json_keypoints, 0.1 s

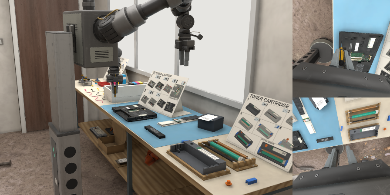R 449 -290 1242, 0 0 -100, -1 -100 0, 30. L 364 422 959, 0 0 -100, 98 -21 0, 14. Base. Camera -498 -1609 1457, 47 85 -24, 88 -48 0
{"right": {"points": [449.1, -290.3, 1361.6, 449.3, -265.5, 1241.6, 449.0, -315.4, 1241.7]}, "left": {"points": [363.4, 422.3, 1079.5, 380.1, 418.7, 959.5, 347.3, 425.9, 959.4]}, "base": [0.0, 0.0, 0.000]}

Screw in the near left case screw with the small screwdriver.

{"right": {"points": [449.1, -290.5, 1361.5, 449.4, -265.7, 1241.5, 449.1, -315.6, 1241.6]}, "left": {"points": [365.0, 421.3, 1079.5, 374.7, 424.7, 959.6, 355.8, 418.3, 959.5]}}
